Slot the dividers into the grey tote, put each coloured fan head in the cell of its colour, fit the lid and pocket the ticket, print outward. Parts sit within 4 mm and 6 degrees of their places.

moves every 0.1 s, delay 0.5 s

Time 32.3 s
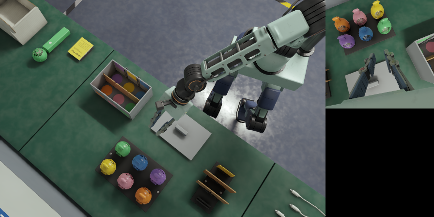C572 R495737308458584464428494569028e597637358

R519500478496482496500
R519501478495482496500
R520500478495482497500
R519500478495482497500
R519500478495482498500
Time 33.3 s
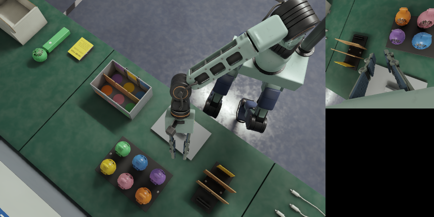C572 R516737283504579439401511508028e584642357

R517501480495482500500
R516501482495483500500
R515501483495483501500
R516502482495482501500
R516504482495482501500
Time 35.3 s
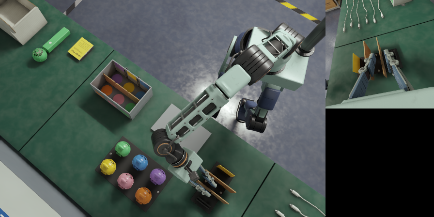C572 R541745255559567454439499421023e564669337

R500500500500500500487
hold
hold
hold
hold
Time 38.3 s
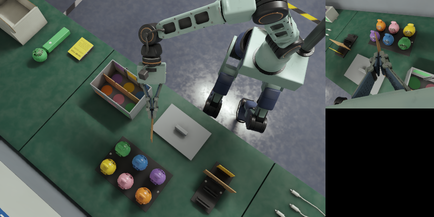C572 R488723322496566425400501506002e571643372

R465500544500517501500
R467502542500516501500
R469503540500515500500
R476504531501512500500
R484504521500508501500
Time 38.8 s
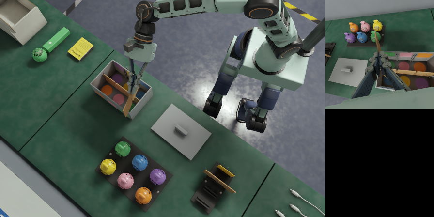C572 R467723348472567431408501539002e566645378

R492503510500504501500
hold
hold
hold
R500500498504501498500
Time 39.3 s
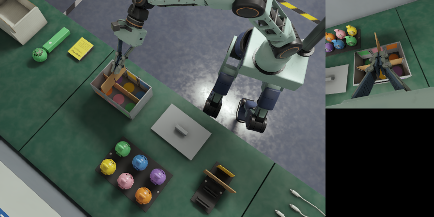C572 R453725367456566440420501559002e561649381

R499500497506501496500
R499503497505500496500
R500507500
R499506498
R499503498
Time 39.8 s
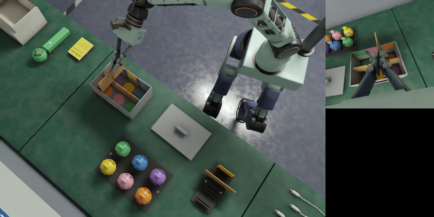C572 R452725367455568442421500561002e561649380

R499505498
R500508500499500501500
R502513503497500503500
R503516504494500504500
R502517503495500503500
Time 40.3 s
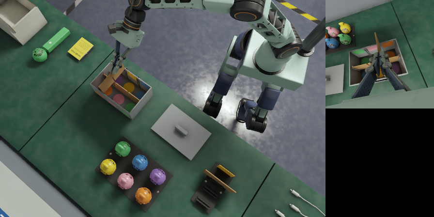C572 R452727366458572445421500561002e560650379

R501516501
R500519500
R500520500
R500522500
R500522500
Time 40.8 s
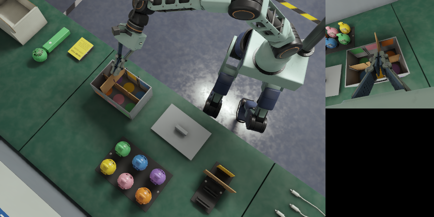C572 R452734367454566441421500561002e559651381

R501520500
R500516500
R500511500
R500507500
hold
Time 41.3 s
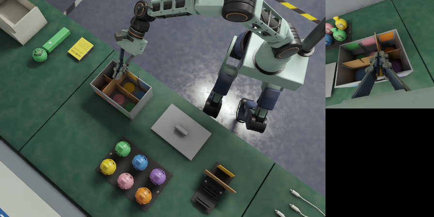C572 R452744367455566440421500561002e555654381

hold
R500501500
hold
hold
hold
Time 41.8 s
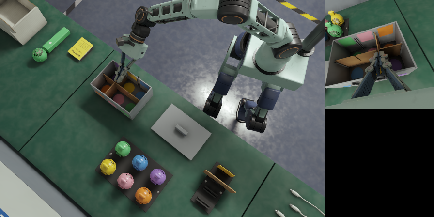C572 R452750367455566440421500561002e552657381

R500501500501500500510
hold
R500500500
hold
R500489500
R500471500
R508465491500496500500
R521474476500489500500
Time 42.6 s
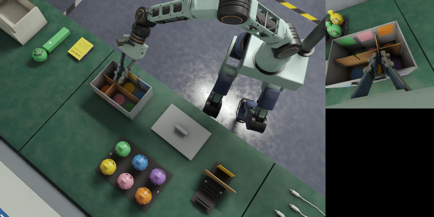C572 R452751367455567441421500561016e552657381

R531487465500484500500
R535495462500482500500
R537499461500482500512
R536500461500482499500
R536500462500483499500
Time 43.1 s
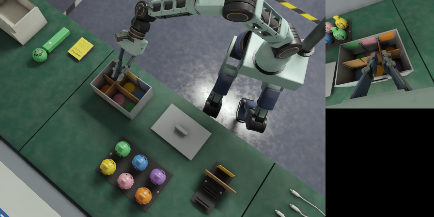C572 R454741366456567440419500559016e557653381

R537500461500483500500
R537500461500483500500
R536500461500483499500
R536500462500483499500
R536500462500483500500
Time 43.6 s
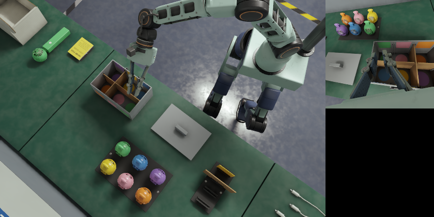C572 R474738344479567429404499528028e564647376

R537501461500483500500
R537501462500483500500
R536501462500483500500
R535501462500483499500
R536501462500484499500
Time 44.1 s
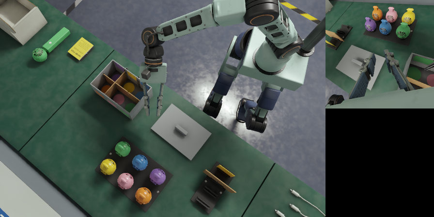C572 R494738322502567426400499497028e568646371

R535501462500484500500
R536501462500483500500
R537502462500483500500
R536503463500484500500
R537502461500484500500
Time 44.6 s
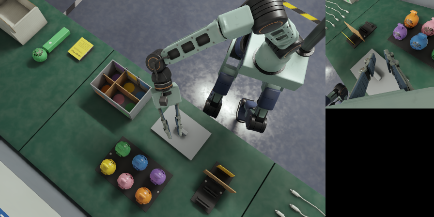C572 R512738303523568430405500468028e570646365

R535504463500484500500
R534504464499484500500
R528506471500487500500
R520506479500490500500
R511505489500495499500
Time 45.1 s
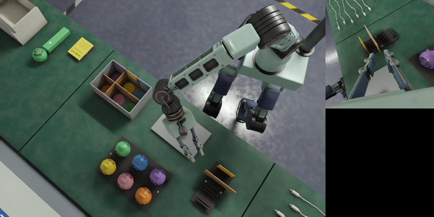C572 R532739282543568441419500441028e571649355

R504502495499498499500
R501501499499500500500
hold
hold
R499507500500500500485
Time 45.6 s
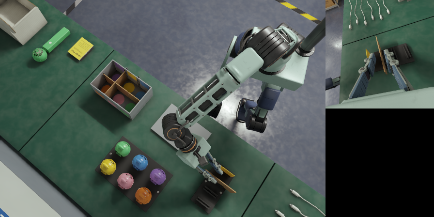C572 R548742265558569455439500421028e571657344

R499514501
R499517501
R499514501
R500509500
R500503500
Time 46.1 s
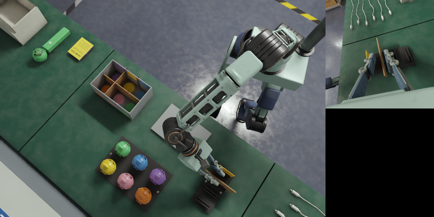C572 R549743264558568455439500421028e571658343

hold
R499499500500500500487
R500500500
hold
R500500500
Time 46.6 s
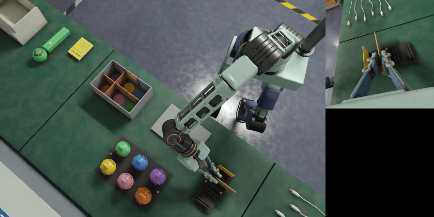C572 R548750264558568455439500421013e569660342

hold
hold
R500498500
R500486500
R498473501500502500500
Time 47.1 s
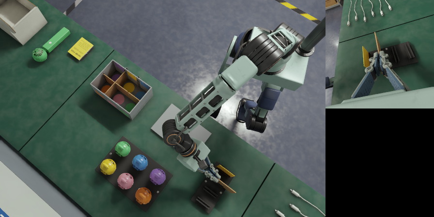C572 R548750264558568455439500421003e569660342

R492464509500508500500
R485463517500514500500
R476468527500517500500
R470476532500518499500
R467484535500518499500
